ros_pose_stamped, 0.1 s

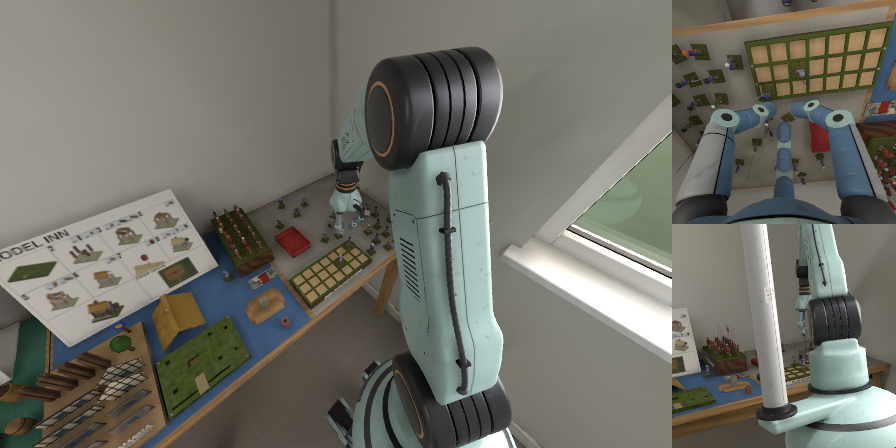R 398 -195 165, -5 4 -100, 61 80 0, 20, tips 0 -18 146, 16 9 147, -15 9 147. Base. Head -41 46. Camera 34 157 698, 53 -46 -72, -65 -76 0
pose: {position: {x: 0.3978, y: -0.1955, z: 0.1651}, orientation: {x: -0.320, y: -0.947, z: -0.010, w: 0.031}}
gripper: {position: 0.0200}
thumb: {thumb_x: 0.0000, thumb_y: -0.0181, thumb_z: 0.1462}
index: {index_x: 0.0156, index_y: 0.0092, index_z: 0.1465}
middle: {middle_x: -0.0153, middle_y: 0.0091, middle_z: 0.1466}
base: {forward: 0.0000, left: 0.0000, turn_left: 0.000}
head: {pan: -0.713, tilt: 0.801}

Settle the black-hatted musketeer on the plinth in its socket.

pose: {position: {x: 0.4033, y: -0.2065, z: 0.1616}, orientation: {x: -0.469, y: -0.883, z: -0.010, w: 0.019}}
thumb: {thumb_x: 0.0000, thumb_y: -0.0184, thumb_z: 0.1462}
index: {index_x: 0.0158, index_y: 0.0092, index_z: 0.1466}
middle: {middle_x: -0.0159, middle_y: 0.0095, middle_z: 0.1463}
base: {forward: -0.0002, left: 0.0001, turn_left: 0.000}
